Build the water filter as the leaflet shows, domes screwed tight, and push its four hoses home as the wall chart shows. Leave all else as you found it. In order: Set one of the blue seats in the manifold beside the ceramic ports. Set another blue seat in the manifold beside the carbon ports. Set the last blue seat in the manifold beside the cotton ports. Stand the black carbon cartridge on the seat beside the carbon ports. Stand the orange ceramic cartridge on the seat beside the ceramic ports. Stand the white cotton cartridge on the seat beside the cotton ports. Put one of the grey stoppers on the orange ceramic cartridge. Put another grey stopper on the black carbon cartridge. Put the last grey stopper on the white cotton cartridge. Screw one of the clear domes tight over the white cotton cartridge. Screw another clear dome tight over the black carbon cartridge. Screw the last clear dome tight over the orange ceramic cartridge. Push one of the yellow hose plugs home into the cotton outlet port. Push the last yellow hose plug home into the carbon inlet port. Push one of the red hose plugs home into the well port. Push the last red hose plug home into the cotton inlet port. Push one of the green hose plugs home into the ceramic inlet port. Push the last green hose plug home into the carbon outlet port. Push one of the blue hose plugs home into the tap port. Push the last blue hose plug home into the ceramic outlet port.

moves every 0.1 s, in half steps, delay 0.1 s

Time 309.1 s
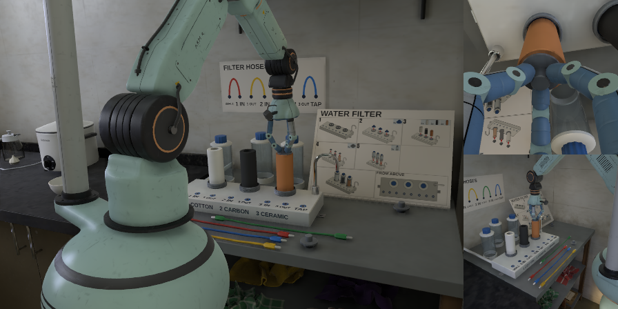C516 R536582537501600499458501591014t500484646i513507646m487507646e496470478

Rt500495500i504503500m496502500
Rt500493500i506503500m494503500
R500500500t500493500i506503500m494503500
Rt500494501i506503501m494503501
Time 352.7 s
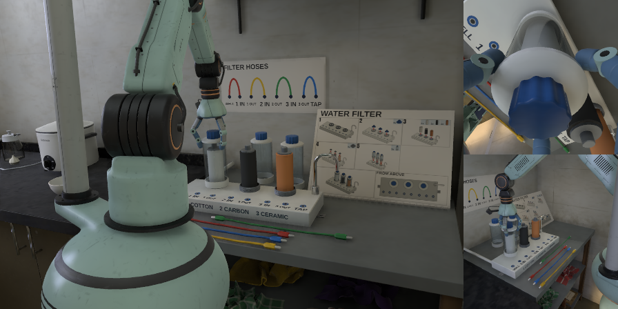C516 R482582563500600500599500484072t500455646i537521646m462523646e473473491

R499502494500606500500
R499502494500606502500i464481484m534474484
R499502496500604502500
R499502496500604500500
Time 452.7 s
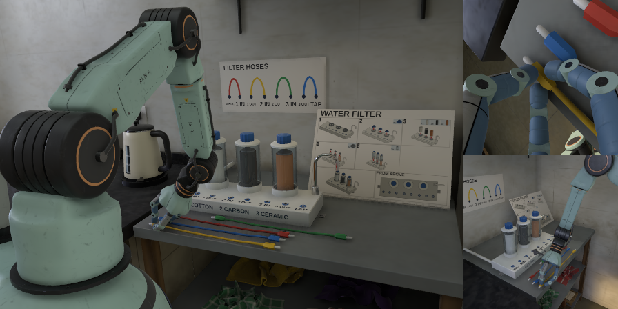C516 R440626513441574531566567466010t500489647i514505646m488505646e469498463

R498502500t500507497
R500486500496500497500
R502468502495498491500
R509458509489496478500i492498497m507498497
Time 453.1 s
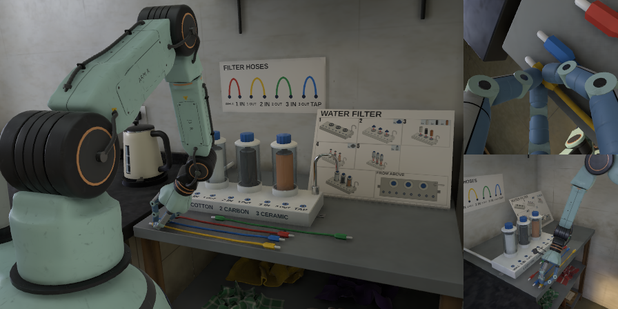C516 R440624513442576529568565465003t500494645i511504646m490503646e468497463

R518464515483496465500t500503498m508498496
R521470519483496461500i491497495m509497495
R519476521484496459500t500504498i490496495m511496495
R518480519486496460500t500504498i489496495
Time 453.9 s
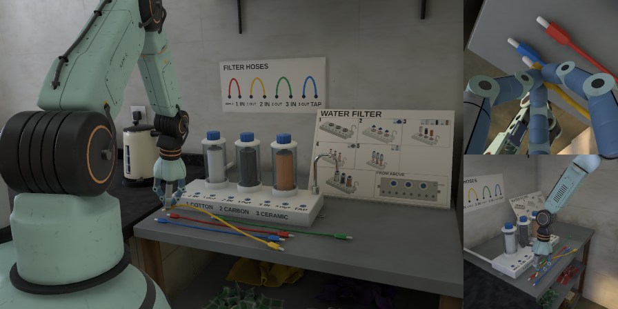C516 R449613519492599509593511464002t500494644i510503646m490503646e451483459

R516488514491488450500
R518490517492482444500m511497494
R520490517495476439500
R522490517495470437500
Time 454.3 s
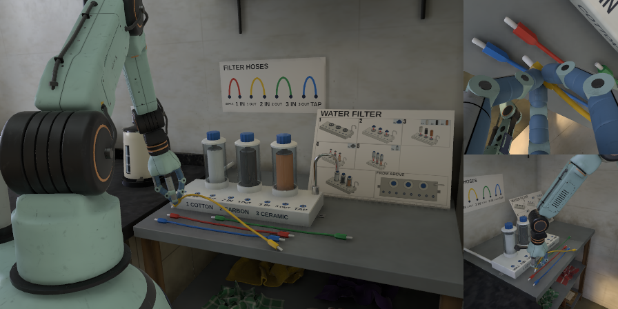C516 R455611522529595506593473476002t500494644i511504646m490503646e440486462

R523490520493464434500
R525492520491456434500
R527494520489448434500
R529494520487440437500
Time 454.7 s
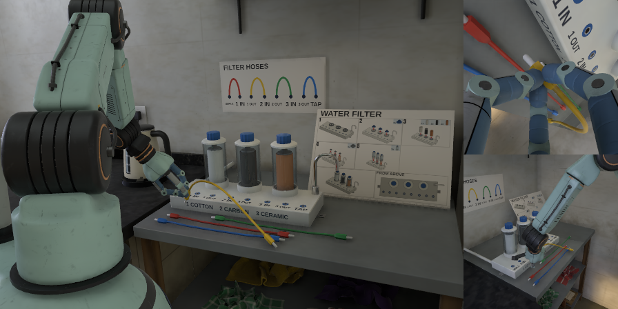C516 R461608527566573517573432506002t500494644i510504646m490503646e430493466

R533494523482438443500m511497494
R544492531478450454500i490496494
R553496538479468467500
R551504542486494482500
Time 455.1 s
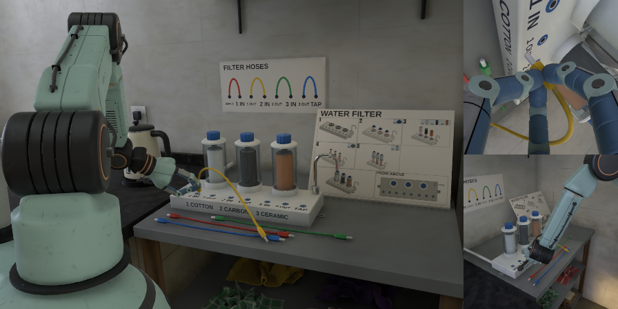C516 R470606535578553534540417538002t500495644i510504646m490502646e431499469

R539512538495512493500
R521510523500512498500
R507504507
hold
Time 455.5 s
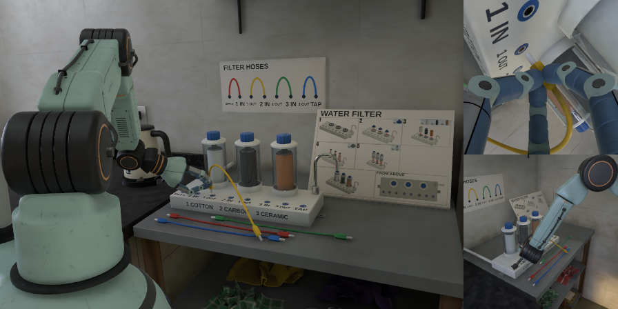C516 R476608540581551528540416538002t500495644i510504646m490502646e433505472

hold
hold
R504504501496500499500t500504498i489496494m512497494
R506506501492500501500i489495494
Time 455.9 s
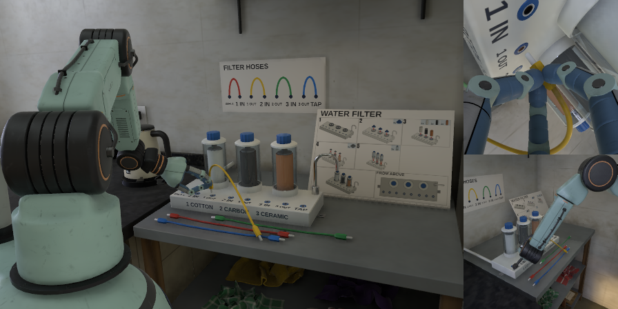C516 R476608540581551528540417538002t500495644i510504646m490502646e433506472

R504506501492500501500t500505497
R500504500
R500506500
R500508500m512496493
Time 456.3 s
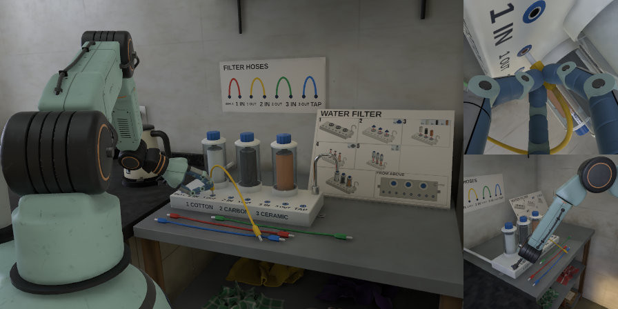C516 R477609540581553526540418541002t500495644i510504646m490502646e433507472

R500508500i488495493m513496493
R500508500
hold
hold
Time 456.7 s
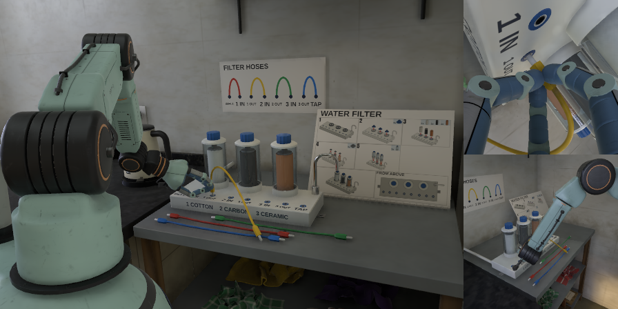C516 R477611540581553526540418541002t500495644i510504646m490503646e433508473

R500502500t500505497
Ri487494492m514496492
hold
Rt500506496i486493491m515495491
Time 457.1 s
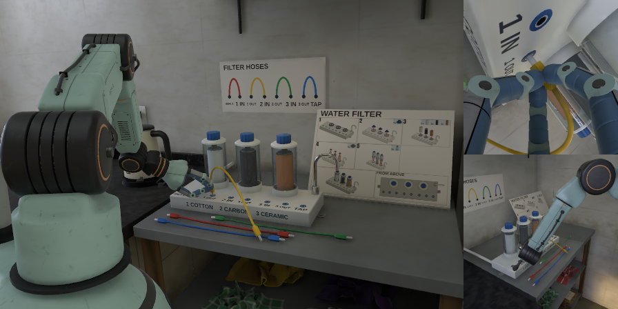C516 R477611540581553526540418541002t500495644i510504646m489503646e433508473

R500502498501500504500t500507496i485493490m516494490
R500502498501500506500
R502504500501500504500
R502504502
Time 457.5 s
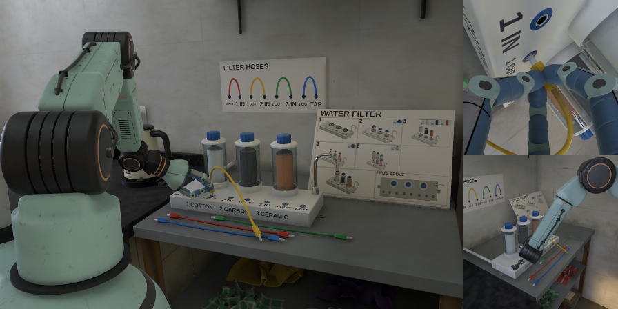C516 R477611540580554526542419540001t500496643i510505646m489503646e434507472

R502506502
R504506501
R502506498i485492491
hold
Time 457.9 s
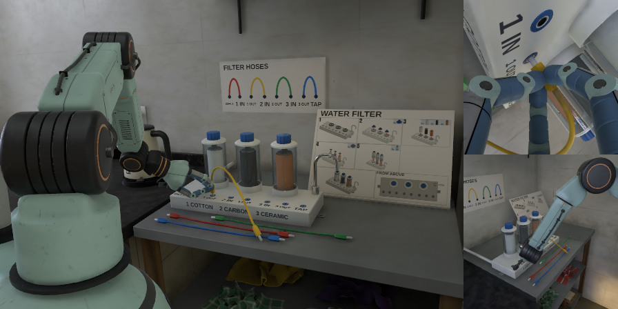C516 R477611540580554527542419540001t500497643i510506646m489503646e434507472

R500506500
R500506502
hold
hold
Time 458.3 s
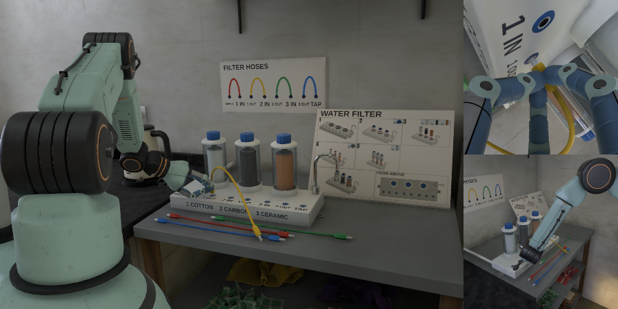C516 R477612540580554527542419540001t500497643i510506646m489503646e434507473

R500504502496500501500
R498504502494500501500
R499506504
R501506504
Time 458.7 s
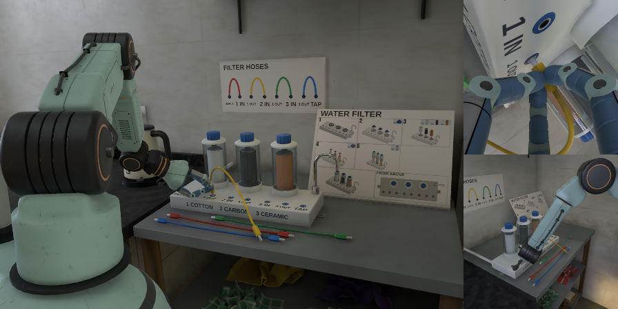C516 R476612540580555525542420542001t500497643i510506646m489503646e434508473

R504506503
R504502501
R504502499
R503504496
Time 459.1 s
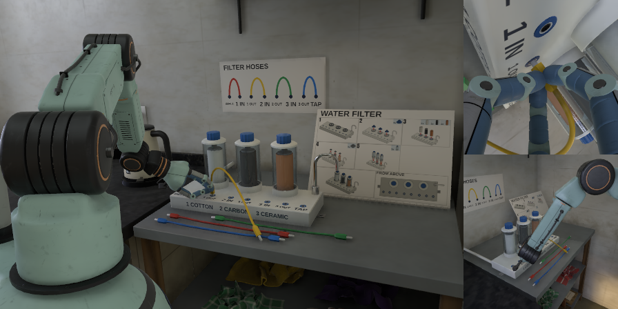C516 R477612540579555525543420542001t500497643i510505646m489503646e434508473

R500504498
R500502502
hold
hold
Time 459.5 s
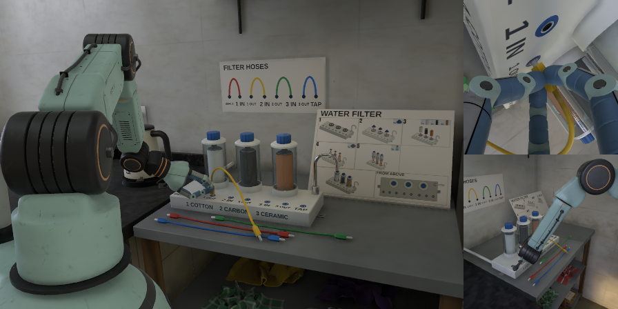C516 R477612540579555525543420542001t500497643i510505646m489503646e434508473

hold
R500500500t500500499i490495494m511497493
Rt500490502i500500498m501503498
Rt500484504i507504501m494507501
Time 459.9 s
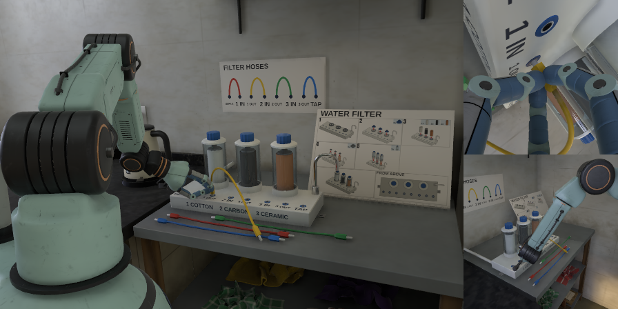C516 R477612540579555525543420542003t500494643i510505645m489503645e434508473

Rt500485503i509505501m493508501
R500498502499500504500i508505502m493508502
R506496503497500522500i504502501m496504501
R510494503496502544500t500496501i501501500m499501500
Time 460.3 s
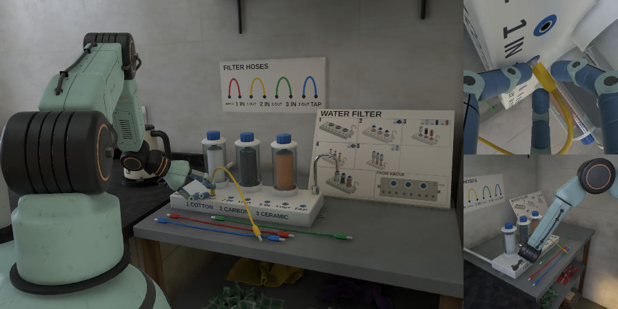C516 R477612540576561524548423543024t500482645i518510647m482511647e436505472

R514490504494502556500m500499500
R514490504496500556500
R514490504497500552500t500501500
R511490506496500544500
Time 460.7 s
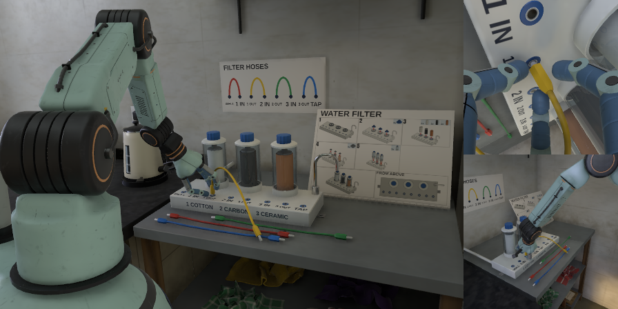C516 R479611540547586521573449545026t500479646i518510646m482510647e447495467

R507492505498500528500
hold
hold
R500500500500500502500
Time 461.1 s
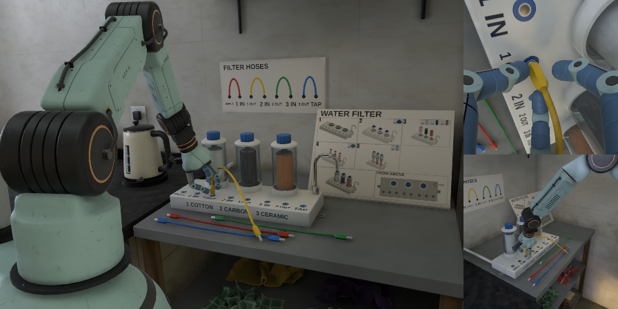C516 R479611541536591520579459545025t500480646i518510646m482510647e451494466

hold
hold
hold
R500502498t500504500i496498500m504498500
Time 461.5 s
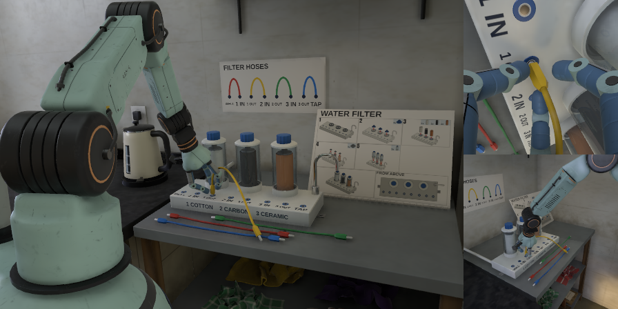C516 R479611541535591520579460545025t500480646i518510646m482510647e451493466

R502504498
Rt500504500m505498500
Rt500504500i496498500m505497500
Rt500504500i496498500m505497500
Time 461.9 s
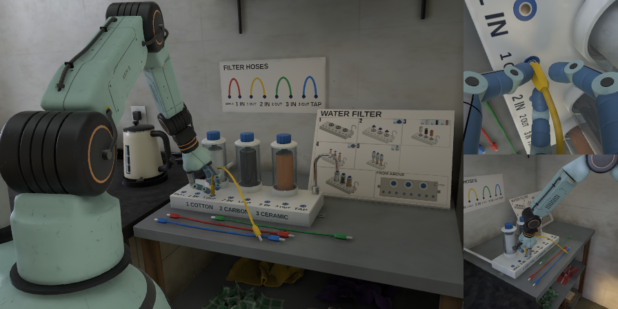C516 R480611541535591520579460545017t500484646i514509646m486508647e452494466

Rt500502500i496498500m505497500
Rt500499500i496497500m500500499
Rt500501500i500499500m502498499
Rt500510496i490494494m513492493
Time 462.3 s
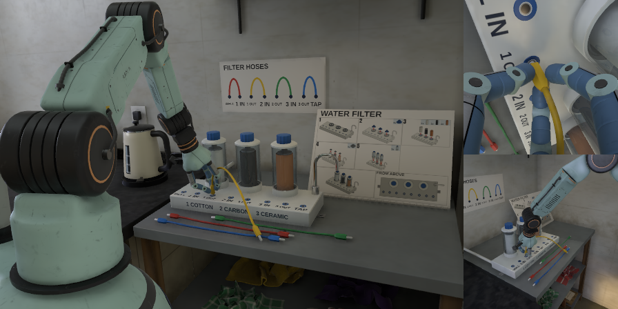C516 R480611541535591520580460545012t500485647i511506647m487507647e451494466

Rt500518491i480489486m523487485
Rt500518491i480489486m523487485
Rt500517491
R502506500
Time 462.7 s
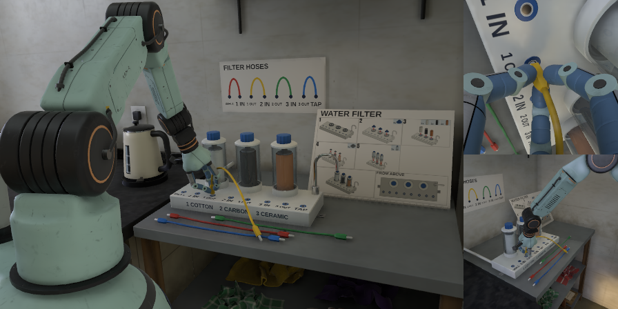C516 R479611541535592520580460545008t500487646i510505646m490506647e451494466

R502512500t500518490i478488485m524486483
R502520500t500520488i476486482m526484480
R502526500t500522486i474485479m528483477
R502530500t500521487
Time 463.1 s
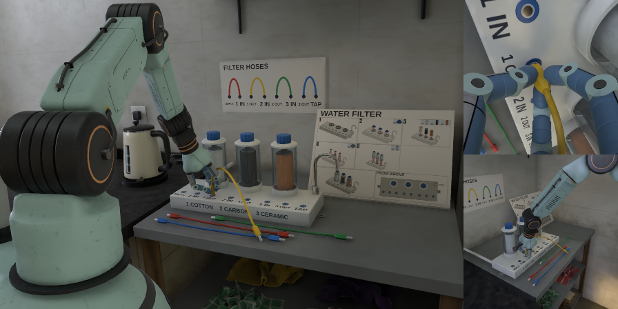C516 R479612541535591520580459545007t500489645i510506646m490507646e452494466

R502534500
R504528503
hold
R504520501
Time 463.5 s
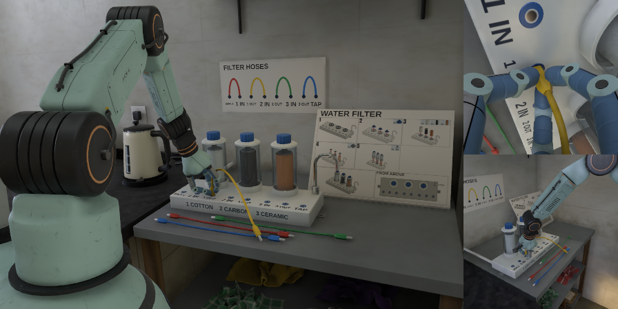C516 R479614541535591521579459545007t500490644i510507645m491509646e451496467

R504512501
R504508501
R504504501
hold
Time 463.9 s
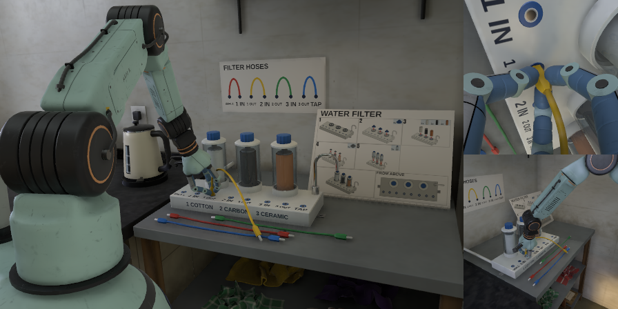C516 R479613541535591520580460545007t500489645i510507645m491508646e452495467

R502504500
hold
hold
R502500500
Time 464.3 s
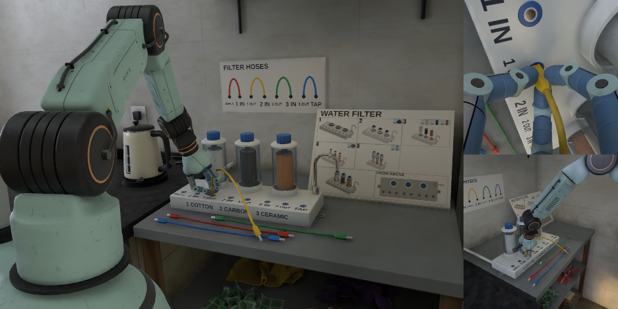C516 R479613541535591520580460545007t500489645i510506645m491508646e452495467

R502498500
R502498500t500518490i476487484m525484482
R502498500t500520488i475486482m526483480
Rt500521487i473485481m527483479
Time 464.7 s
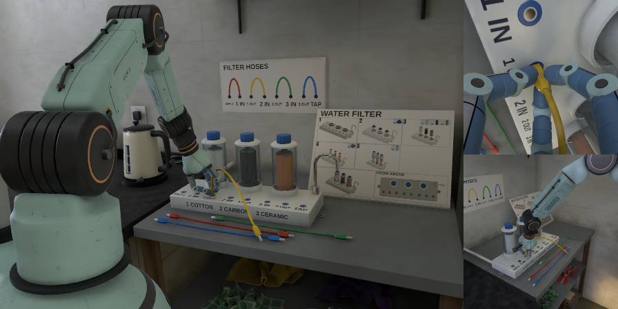C516 R479613541535592520580460545008t500489645i511506645m491507646e452495466

Rt500522487i473485480
Rt500517490i479489486m521487485
Rt500506497i493496496m508495496
Rt500499500i501501500m499500500
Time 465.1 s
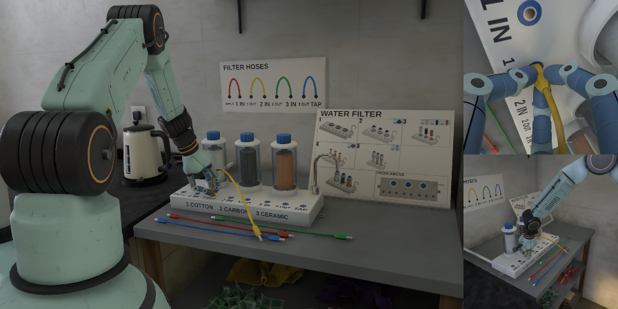C516 R479613541535592520580460545008t500488645i511506646m490507646e452495466

Rt500497500i503502500m497502500
Rt500496500i504503500m496503500
Rt500490500i509506500m490506499
R500500500t500488500i507505500m491504500
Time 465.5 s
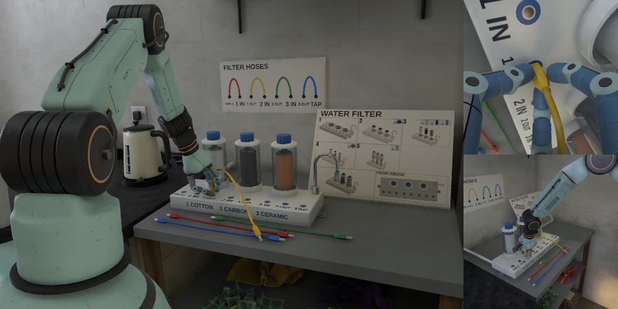C516 R480613541535591520580460545019t500482646i516509646m486510646e452495466

Rt500493500
Rt500499501i502501501
Rm499500500
hold
